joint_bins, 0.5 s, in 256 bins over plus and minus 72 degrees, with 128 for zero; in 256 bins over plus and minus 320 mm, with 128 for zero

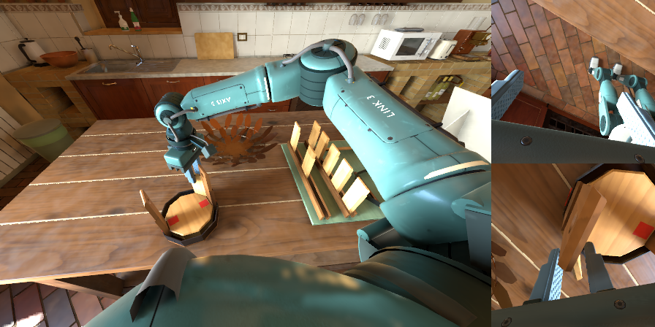R joints 103 11 -109 86 -75 75 20, 467 -4 134, 0 0 -100, -77 63 0, 26. L joints 1 116 21 100 120 -106 19, 341 430 378, 0 1 -100, 1 -100 -1, 110. Torso joints 477. Base. Head -21 45. Camera 106 -29 508, 66 -26 -70, -36 -93 0

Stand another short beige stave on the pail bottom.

142 135 138 129 140 145 125 92 128 128 128 128 128 128 128 255 128 128 128 128 128 128
